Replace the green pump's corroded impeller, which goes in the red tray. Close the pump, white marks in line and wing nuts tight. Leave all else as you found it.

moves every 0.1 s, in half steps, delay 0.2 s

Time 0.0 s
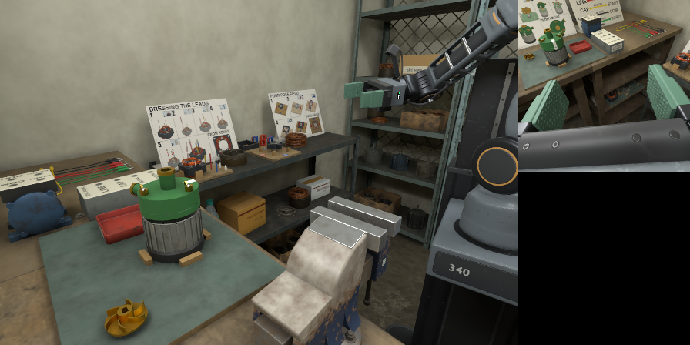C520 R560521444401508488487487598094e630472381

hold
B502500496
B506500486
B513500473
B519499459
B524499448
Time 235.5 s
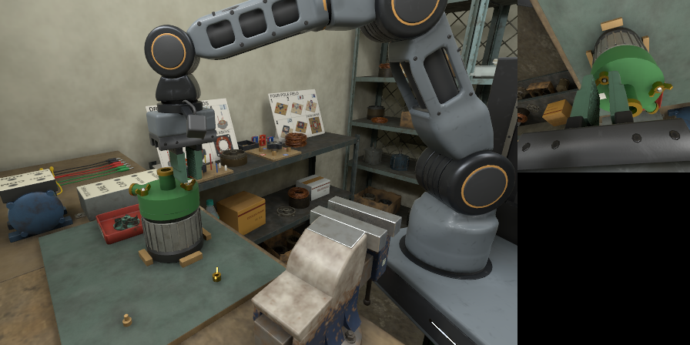C520 R467547367501600500435501424015e550482370

R499502498500384500500
R496504498500386500500
R496508498500384500500
R499512498500400500500
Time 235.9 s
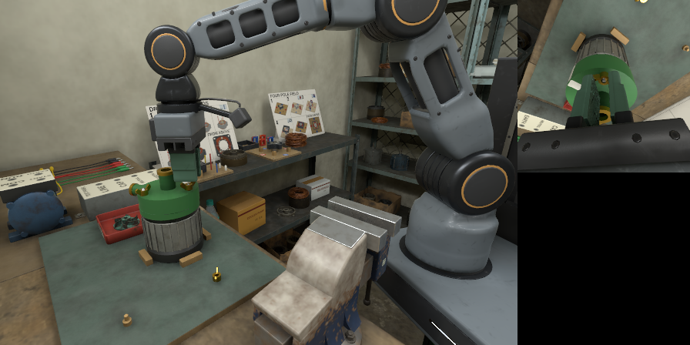C520 R467547367500600501517500401015e550482370

R499512498500484500500
R497508499500570500500
R497506499500608500500
R499504498500616500500
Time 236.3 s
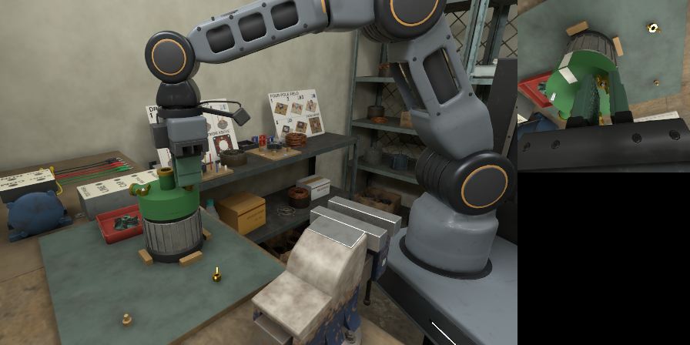C520 R467549367500600500542500409015e550482370

R499502498500618500500
R499502498499616498500
R499502498499616498500
R497502499500616500500
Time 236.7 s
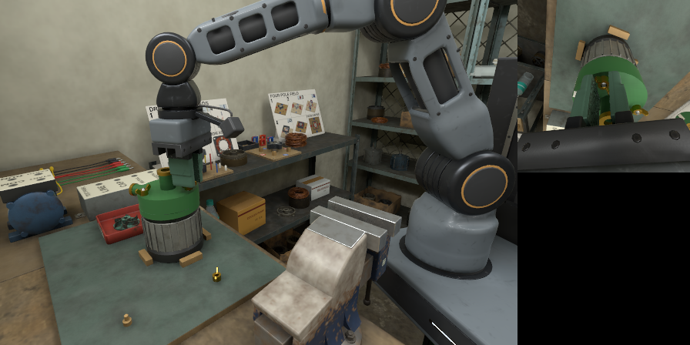C520 R467549367500600500457500410015e550482370

R497502499502616499500
R499502498499616498500
R499502498500614500500
R499502498500616500500
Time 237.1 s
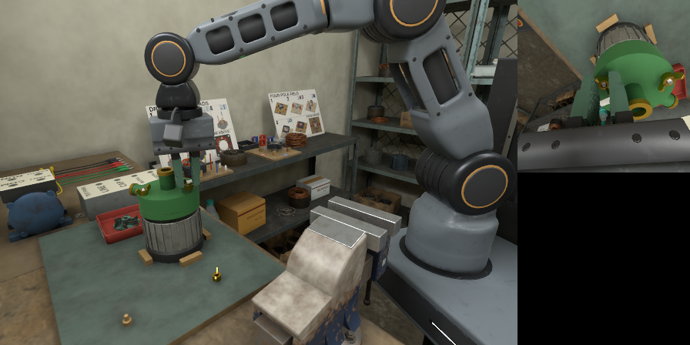C520 R467549366500600500401500487015e549482370

R499502498500616500500
R499502498500616500500
R499502498500616500500
R499502498500608500500
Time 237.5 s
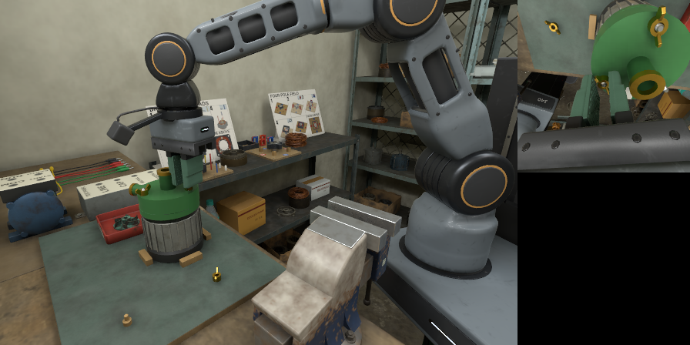C520 R467549367500600500420500560015e550482370

R499502498499566498500
R499502498499524498500
hold
hold
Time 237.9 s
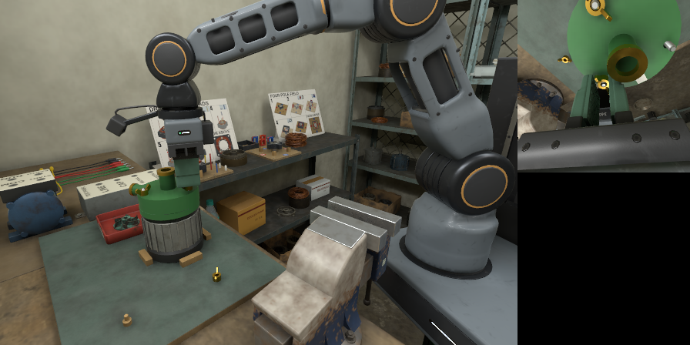C520 R467549367500600500471500596015e550482370

R499494498501450502500
R499486498501400502500
R498490497502384499500
R496498498502384499500
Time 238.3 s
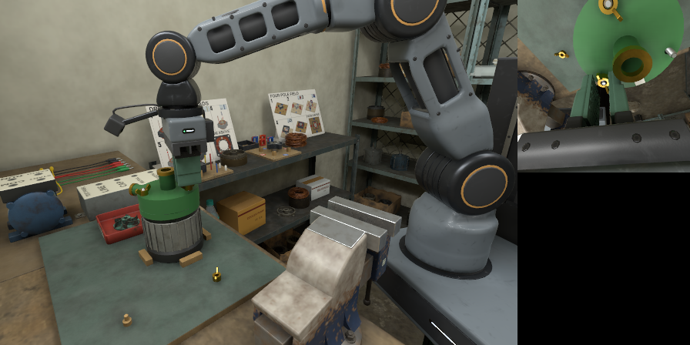C520 R468547367500600500439500579015e550481370

R497502499500384500500
R499502498500386500500
R499502498500386500500
R496502498500384500500
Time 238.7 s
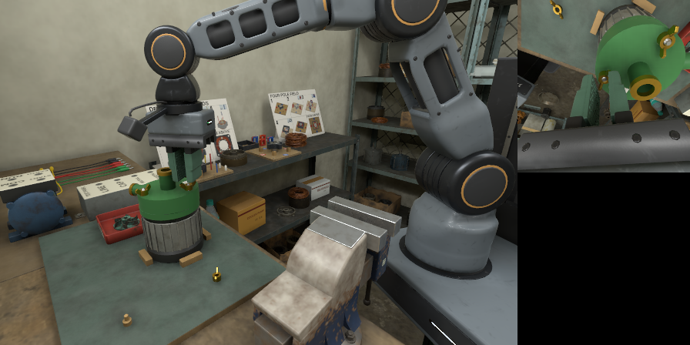C520 R467547367500600500401500514015e550481370

R497502499500384500500
R499502498500384500500
R499502498500384500500
R499502498500384500500
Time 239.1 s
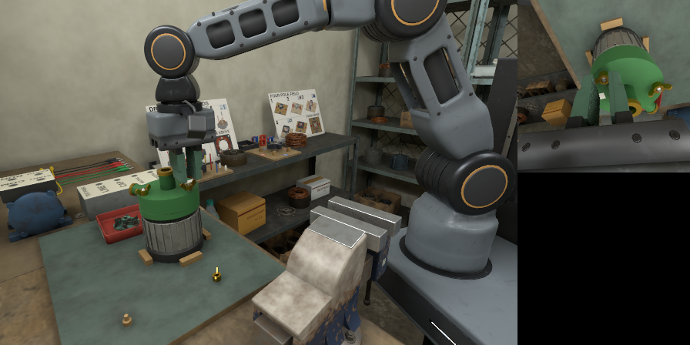C520 R467547367500600500427500432015e550482370

R497502499500384500500
R497504499503384501500
R497508499501384502500
R498512497500400500500
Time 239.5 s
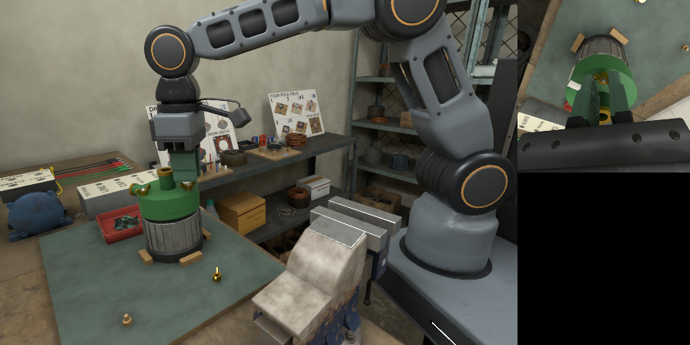C520 R467547367500600501517500401015e550482370

R499512498500482500500
R499510498500570500500
R497506499500610500500
R496504498500616500500
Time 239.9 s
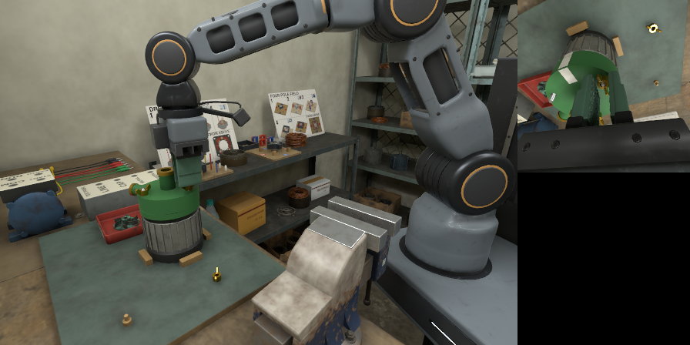C520 R467549367500600500542500409015e550482370

R498502497499616498500
R499502498499614498500
R497502499500614500500
R497502499500616500500
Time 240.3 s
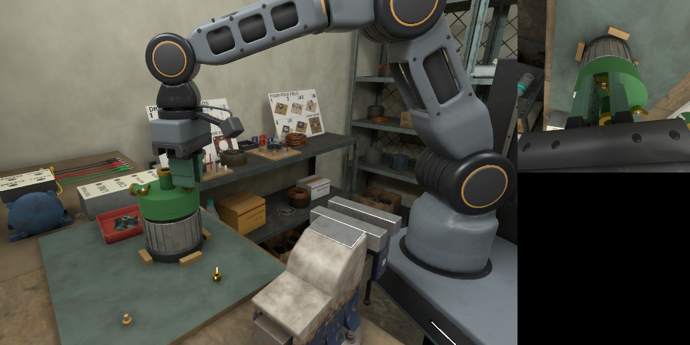C520 R467549366500600500457500410015e550482370

R499502498500616500500
R499502498499616498500
R499502498499618498500
R500502500500616500500
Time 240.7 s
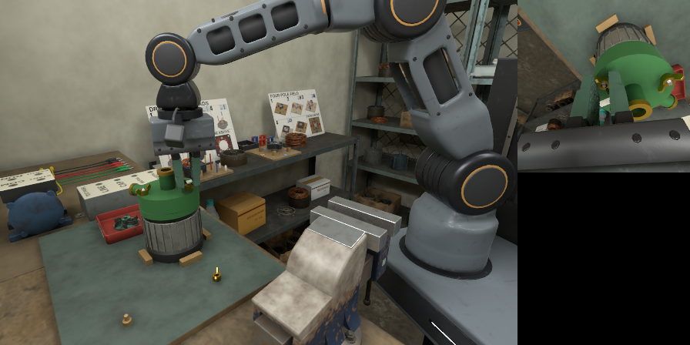C520 R467549366500600500403500476015e550482370

R500502500502616499500
R499502498500614500500
R498502497500616500500
R498500497500602500500
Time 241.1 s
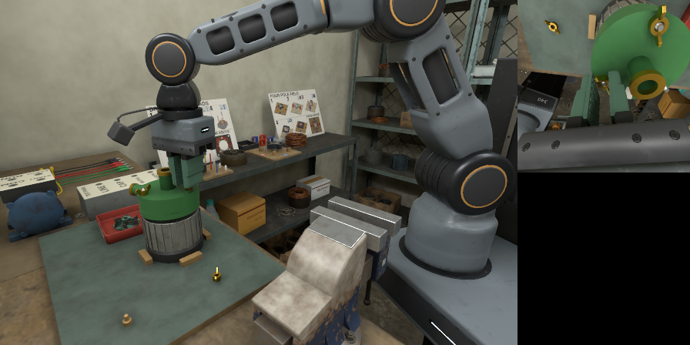C520 R467549367500600501420500560015e550482370

R498494497500518500500
R497488499500430500500
R499490498500392500500
R499498498500384500500
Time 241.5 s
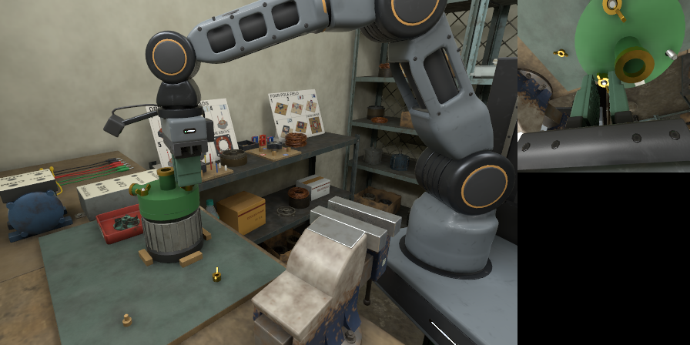C520 R467548367500600501439499579015e550481370

R496502498500382500500
R496502498502384499500
R499502498502386499500
R499502498500384500500
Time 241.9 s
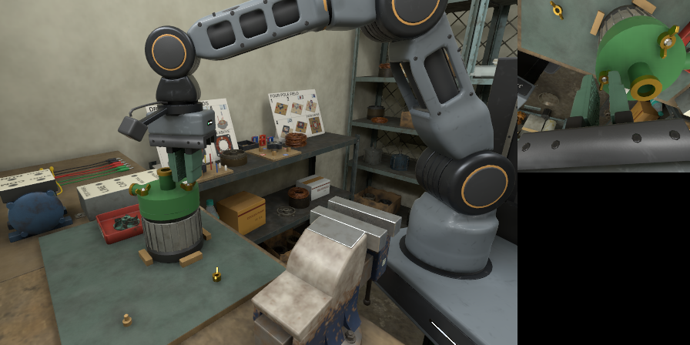C520 R467547367500600500401500514015e550481370

R499502498500384500500
R497502499500384500500
R497502499500384500500
R499502498500384500500
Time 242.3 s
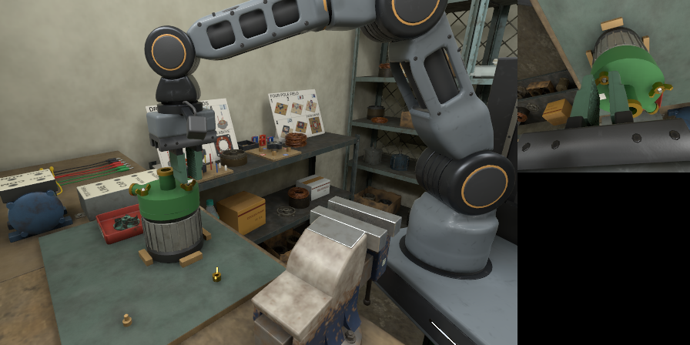C520 R467547367500600500434500425015e550482370

R499502498500384500500
R498504497500384500500
R496508498500384500500
R497512499501394502500
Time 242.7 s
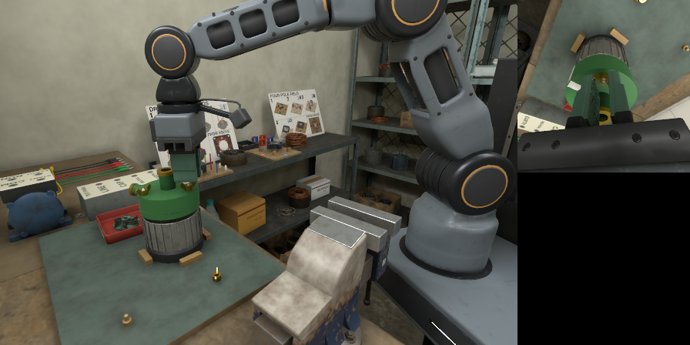C520 R467547367500600500506500400015e550482370

R497510499501432502500
hold
hold
hold
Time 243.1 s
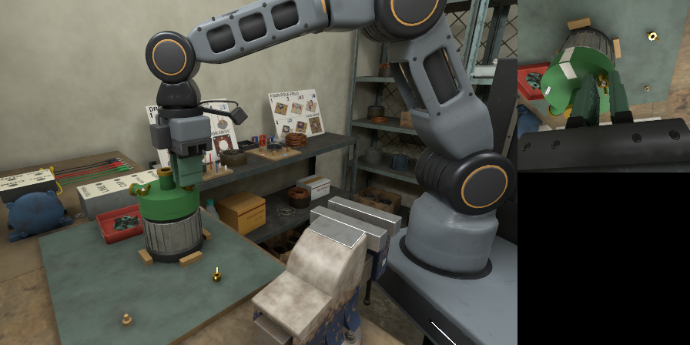C520 R467549367500600500564500423015e550482370

R499504498502550499500
R499506498501598497500
R499506498499614498500
R497504499500616500500
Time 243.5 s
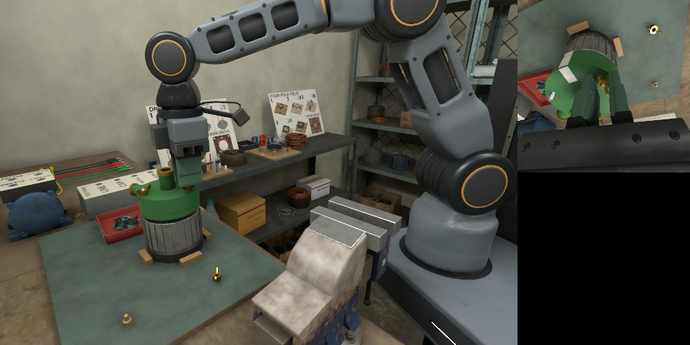C520 R467549367500600501542501409015e550482370

R499502498500616500500
R499502498500616500500
R497502499500616500500
R497502499500618500500
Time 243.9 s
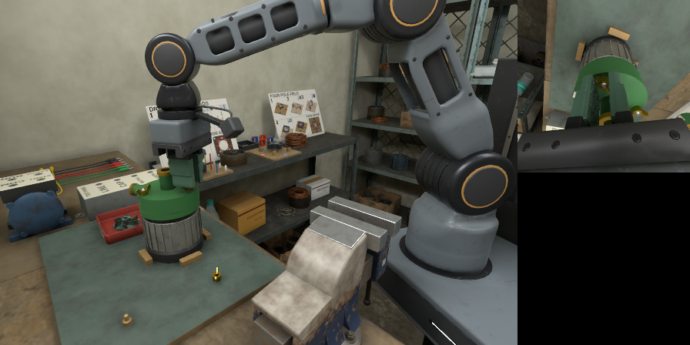C520 R467549366500600500457500410015e549482370

R497502499500616500500
R499502498500616500500
R498502501499616498500
R498502501499618498500
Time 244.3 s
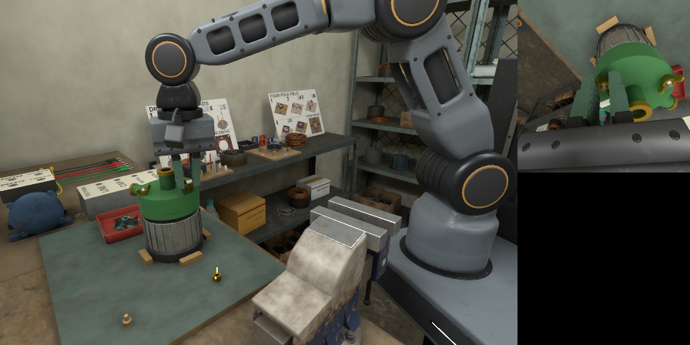C520 R467549366500600501403500476015e550482370

R500502500500618500500
R499502498500616500500
R499502498500614500500
R499500498500600500500
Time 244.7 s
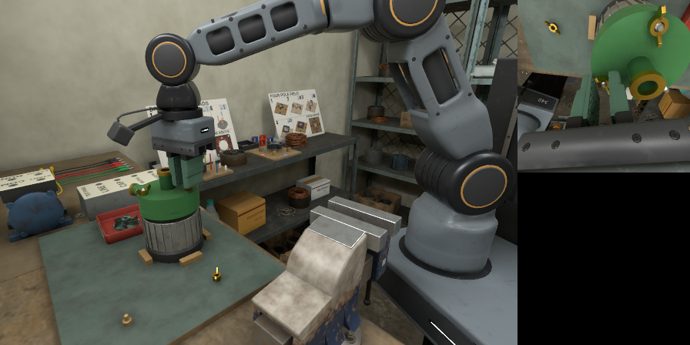C520 R467549367500600500421500561015e550482370

R497494499500518500500
R497488499500430500500
R498490497502392499500
R498496497502384499500
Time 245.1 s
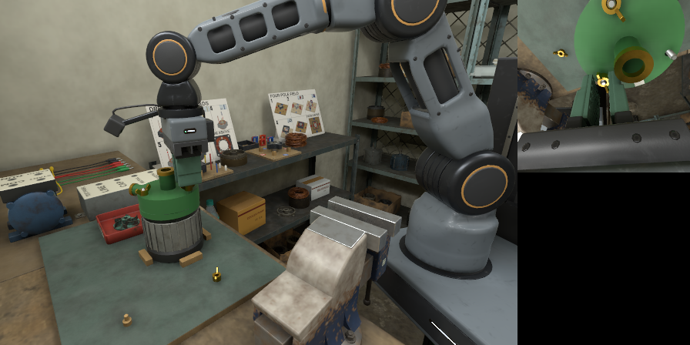C520 R467548367500600500447500585015e550482370

R498502497500384500500
R497504499500384500500
R497502499500386500500
R499502498500384500500
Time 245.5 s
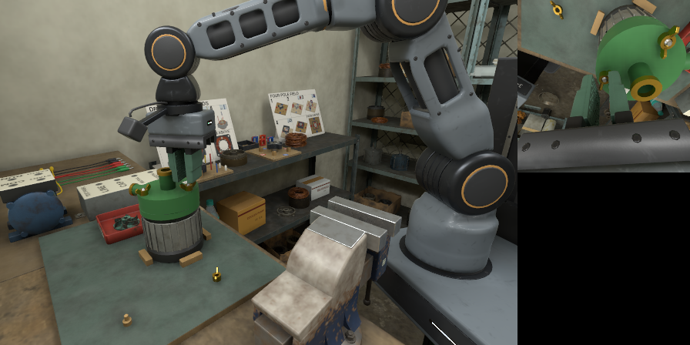C520 R467547367500600500401500514015e550482370

R499502498500384500500
R499502498500384500500
R497502499500384500500
R497502499500384500500
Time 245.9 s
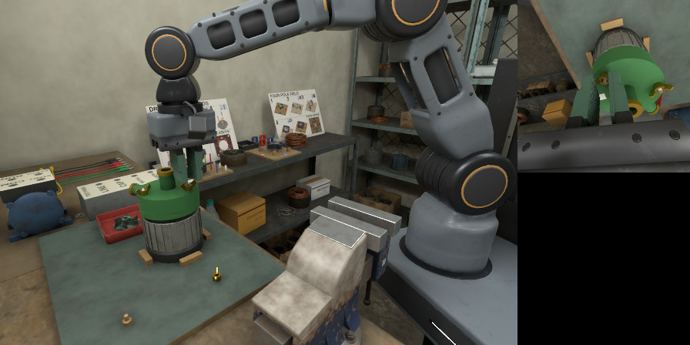C520 R467547367500600500426500432015e550481370

R498502497502384499500
R498504497503384501500
R499508498500384500500
R497512499500400500500
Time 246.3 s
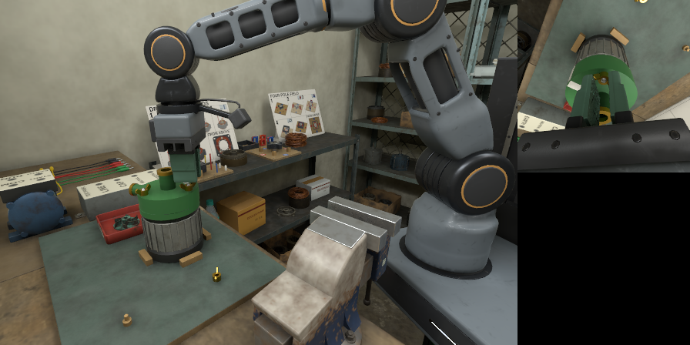C520 R467547366501600501506501400015e550482370

R497512499500484500500
R499510498500570500500
R499506498500608500500
R497504499500616500500
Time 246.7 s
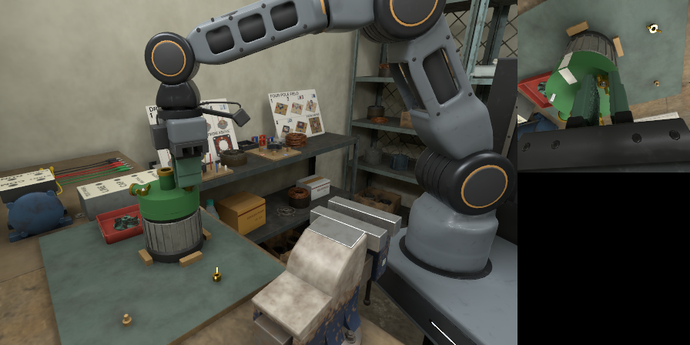C520 R467549367500600500542500409015e549482370

R496502498500618500500
R497502499499616498500
R499502498499616498500
R499502498500616500500
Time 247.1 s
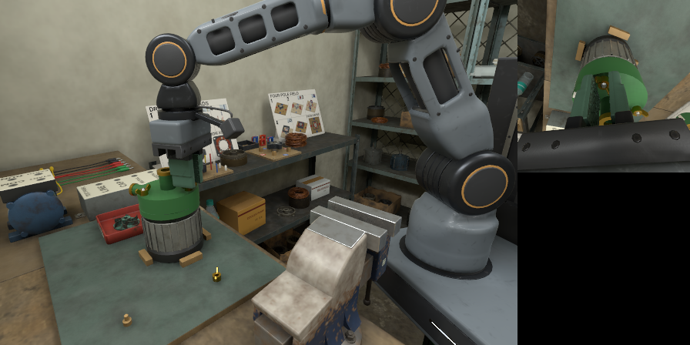C520 R467549366500600501457501410015e550482370

R499502498500618500500
R499502498500616500500
R497502502500616500500
R498502501500616500500
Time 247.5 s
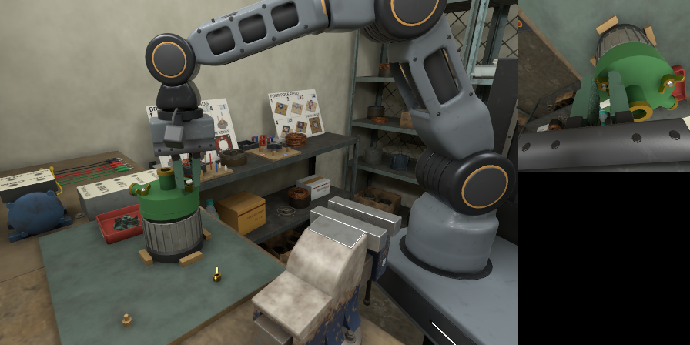C520 R467549366500600500403500476015e550482370

R499502498499616498500
R499502498499616498500
R499502498500616500500
R499502498500608500500
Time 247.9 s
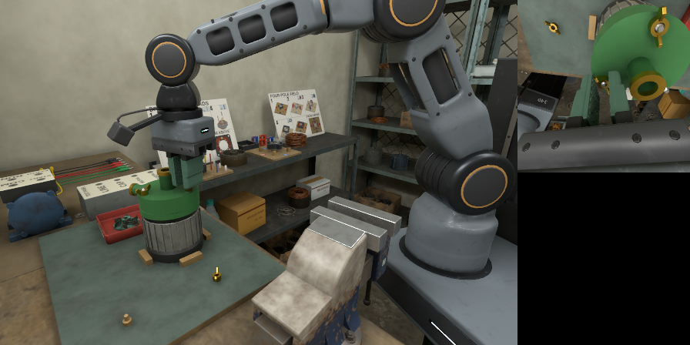C520 R467549367500600500420500560015e549482370

R497502499500566500500
hold
R499502498500504500500
hold
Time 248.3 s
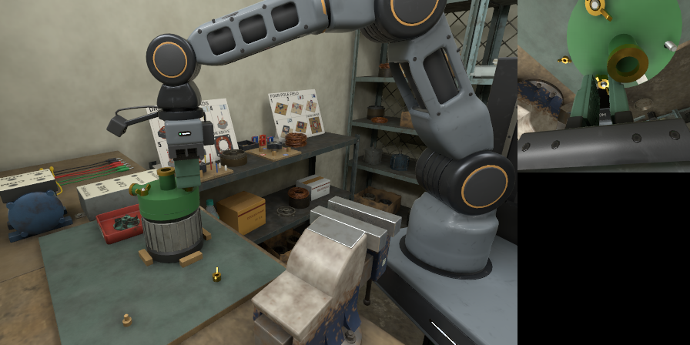C520 R467549367500600500471500596015e550482370

hold
R496494498502450499500
R496488498502400499500
R498490497500384500500
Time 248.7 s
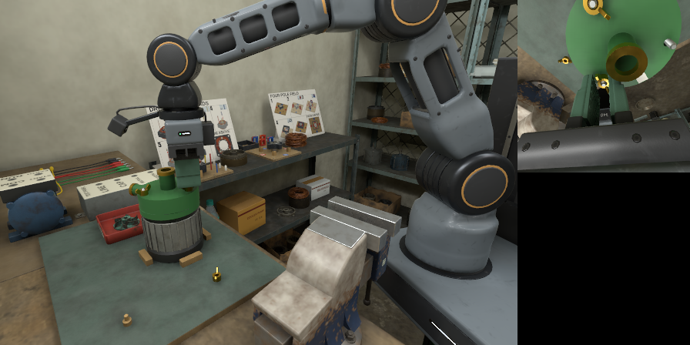C520 R468549367500600500467500594015e550482370

R499496498500384500500
R497502499500384500500
R497504499500384500500
R499502498500384500500
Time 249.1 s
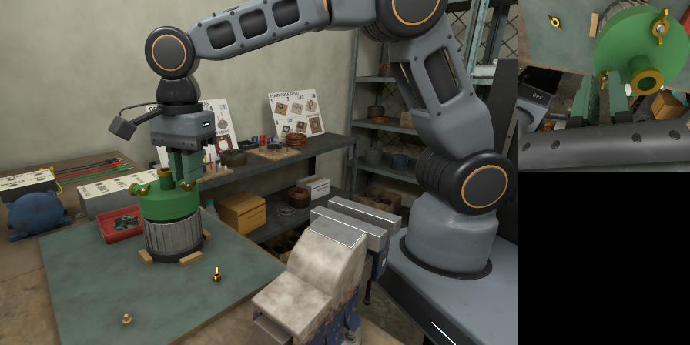C520 R467547367500600501406500535015e550481370

R499502498500384500500
R497502499500386500500
R497502499500384500500
R499502498500384500500
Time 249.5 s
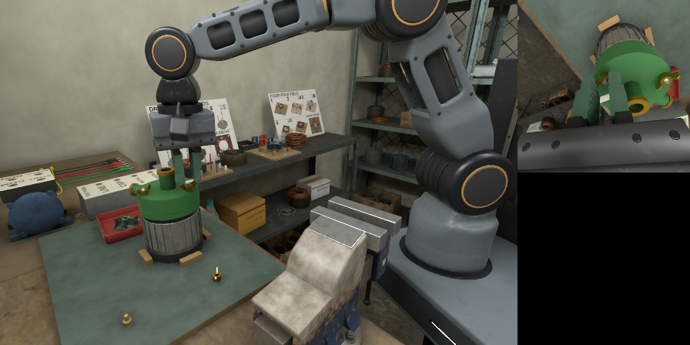C520 R467547367500600500413500450015e550481370

R498502497501384502500
R496502498501384502500
R497502499502384499500
R499508498502384499500
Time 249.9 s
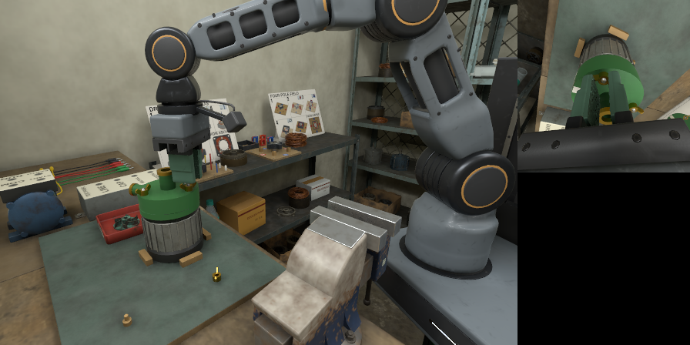C520 R467547366500600500484500401015e550481370

R499512498500402500485
R499512498500480500500
R497510499500566500500
R496506498500606500500
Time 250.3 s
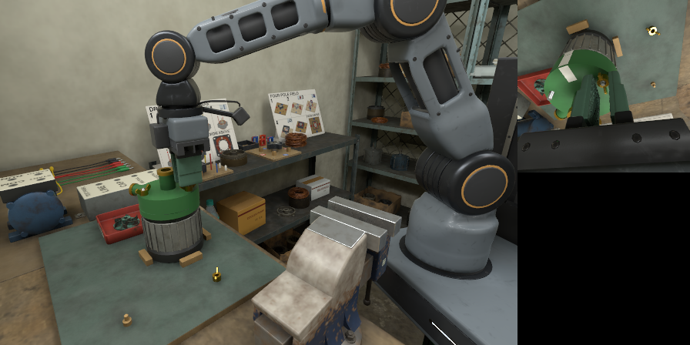C520 R468549367500600500554500416015e550482370

R499504498500614500500
R499504498500612500500
R499504498499612498500
R497504499499612498500
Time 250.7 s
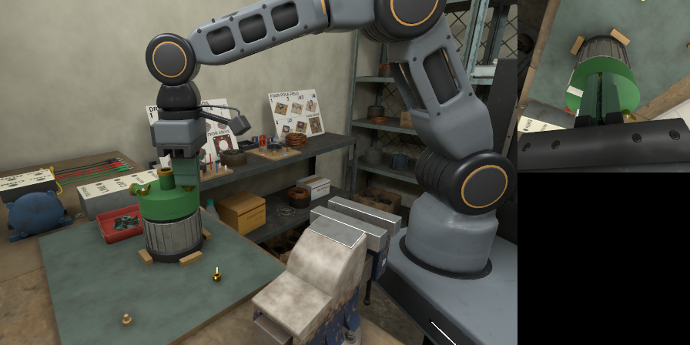C520 R467549367500600501480501402003e550482370

R497504499499612498500
R497504499499614498500
R497504499500608500500
R497504499500590500500
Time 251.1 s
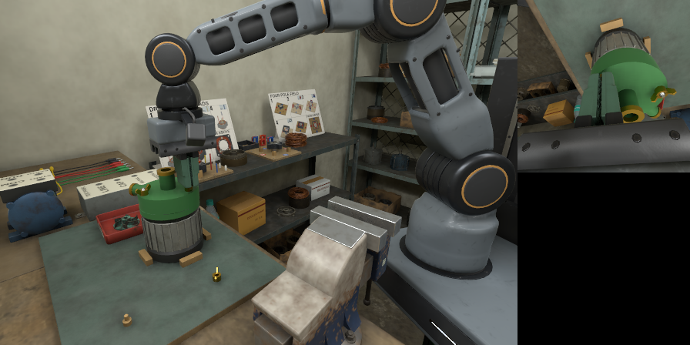C520 R467549367500600501413500451002e549482370

R497504499500572500500
R497504499500564500500
R497504499500562500500
R497504499500564500500
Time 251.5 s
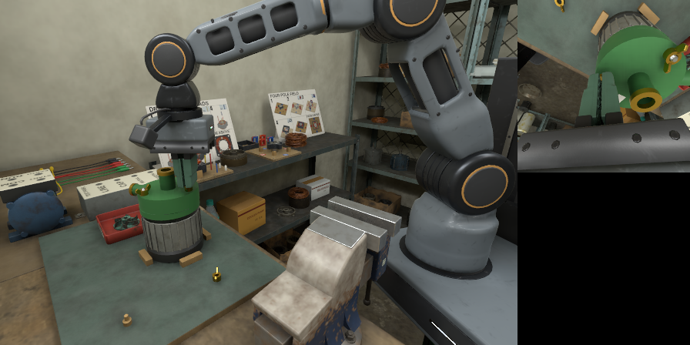C520 R467549366500600501401500512002e549482370

R497504499500560500500
R497504499500538500500
R497504499500516500500
hold
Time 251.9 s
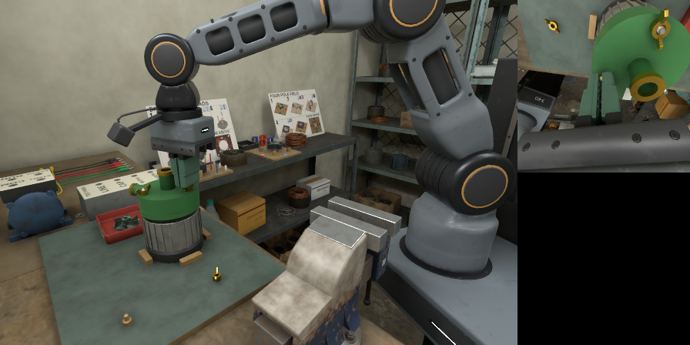C520 R467549366500600501414500551002e549482370

hold
R497504499500506500513
hold
hold
hold
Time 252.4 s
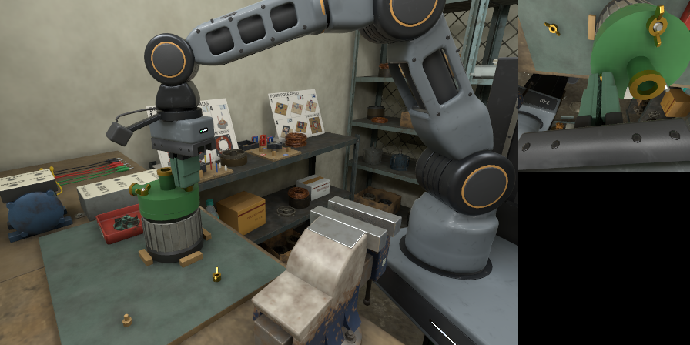C520 R467549367500600501416500554003e549482370

hold
hold
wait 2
R499486498498488501500
R501470494501472504503
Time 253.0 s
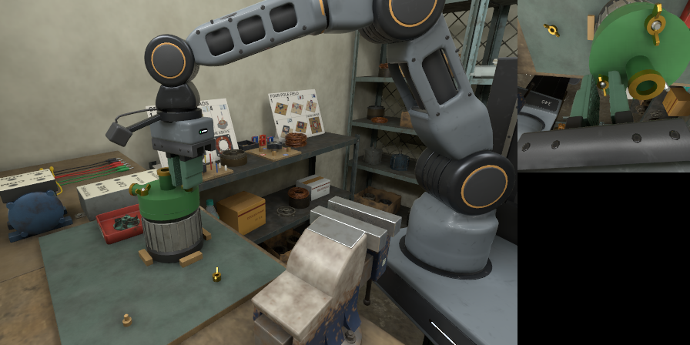C520 R467550367500600501417500555015e549482370

R505470482501444516500
R511480469503416527500
R514492464508406533500
R515502461514404536500
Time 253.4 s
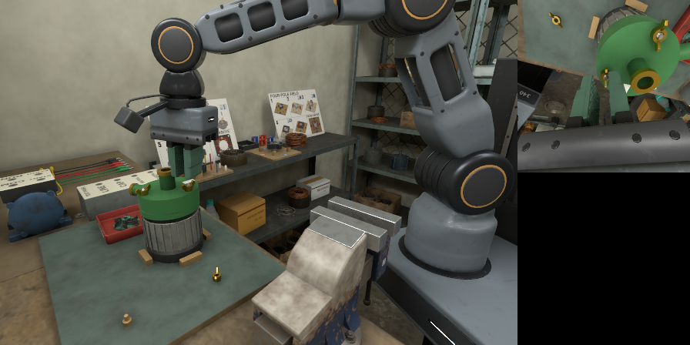C520 R468544365492600500404492526015e553480370

R513512465520406534500
R509518470527404533500
R507522474532404527500
R506524477535406520500
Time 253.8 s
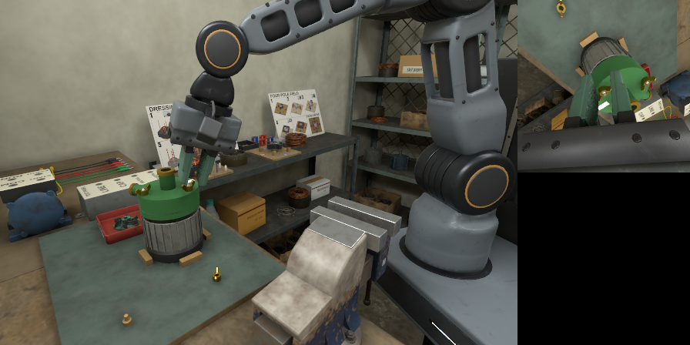C520 R471545357467594496417469453018e567475369

R509526477539406512500
R510526479543406507500
R509530482543406503500
R509532482542406498500
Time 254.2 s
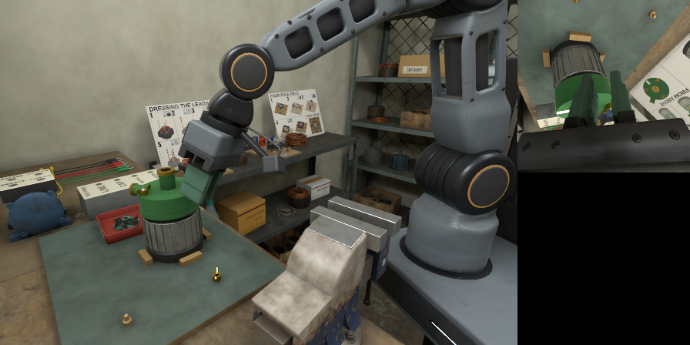C520 R474550352458591494475482405018e571473369

R511534483541406492500
R510536486539404483500
R509538489534404475500
R509540489529406471500
